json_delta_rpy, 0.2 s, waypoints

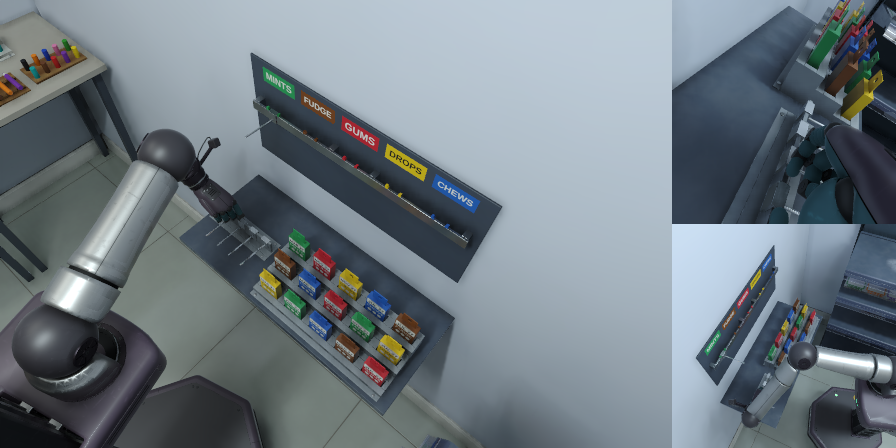R 591 80 52, 17 -5 -98, -26 -97 0, 18, tips 17 24 106, 17 70 108, 6 43 74, -10 40 66, -21 39 59. Base. Camera 6 -471 1144, 52 20 -83, 42 -91 4

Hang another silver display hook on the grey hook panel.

{"arm": {"position": {"x": 0.5, "y": 0.2, "z": -6.8}, "rotation": {"roll": 0.0, "pitch": -0.1, "yaw": 0.0}, "thumb": {"thumb_x": 0.0, "thumb_y": -0.1, "thumb_z": 0.0}, "index": {"index_x": -0.8, "index_y": 0.3, "index_z": -0.1}, "middle": {"middle_x": 0.0, "middle_y": 0.4, "middle_z": -0.6}, "ring": {"ring_x": 0.0, "ring_y": 0.1, "ring_z": -0.7}, "little": {"little_x": 0.2, "little_y": -0.1, "little_z": -0.3}}}
